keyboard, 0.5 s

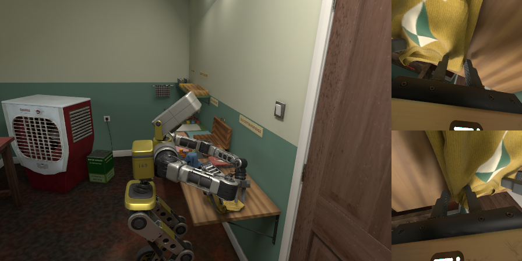R 143 783 1118, 32 91 -26, 87 -17 47, 35. L 268 786 1161, -3 91 -41, 92 18 33, 34. Base. Camera 1570, 1 31 95, 100 -3 0

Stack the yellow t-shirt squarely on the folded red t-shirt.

R> d1 f12 w1 L> f10 z3
